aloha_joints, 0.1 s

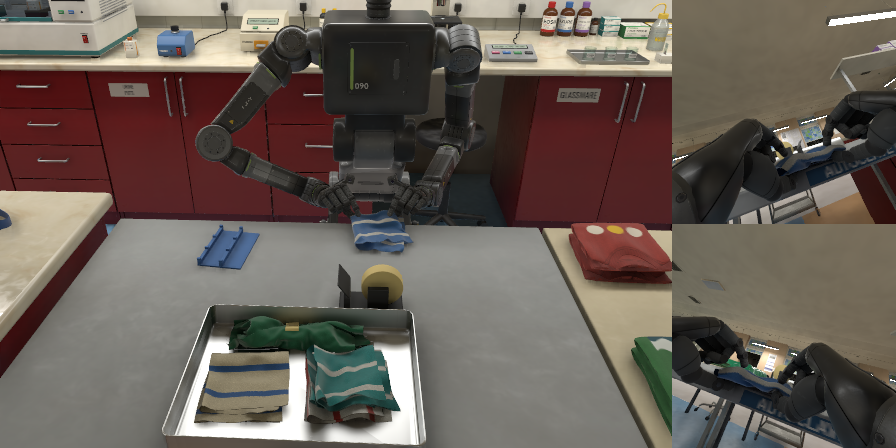R joints 38 43 -111 112 -90 -79 135, 332 -53 818, 76 54 -36, 42 0 91, 4, tips 17 32 123, 17 58 123, 6 43 69, -10 40 62, -21 40 55. L joints -27 9 -21 110 -9 26 19, 334 31 818, 77 -53 -35, -41 0 -91, 15, tips 15 -25 124, 15 -67 125, 6 -43 74, -10 -40 65, -21 -39 59. Torso joints 275. Base. Camera 1566 -72 1520, -86 -2 -51, -2 100 0
[-0.466, 0.154, -0.375, 1.925, -0.156, 0.455, 0.332, 0.15, 0.015, -0.025, 0.124, 0.015, -0.067, 0.125, 0.006, -0.043, 0.074, -0.010, -0.040, 0.065, -0.021, -0.039, 0.059, 0.672, 0.744, -1.938, 1.949, -1.578, -1.382, 2.361, 0.04, 0.017, 0.032, 0.123, 0.017, 0.058, 0.123, 0.006, 0.043, 0.069, -0.010, 0.040, 0.062, -0.021, 0.040, 0.055, 0.275, 0.000, 0.000, 0.000]

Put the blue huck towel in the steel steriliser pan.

[-0.472, 0.161, -0.377, 1.960, -0.152, 0.399, 0.342, 0.13, 0.015, -0.027, 0.124, 0.015, -0.064, 0.125, 0.006, -0.043, 0.074, -0.010, -0.040, 0.066, -0.021, -0.039, 0.060, 0.680, 0.754, -1.932, 1.976, -1.545, -1.360, 2.347, 0.09, 0.015, 0.026, 0.125, 0.015, 0.067, 0.126, 0.006, 0.043, 0.074, -0.010, 0.040, 0.067, -0.021, 0.039, 0.059, 0.275, 0.000, 0.000, 0.000]
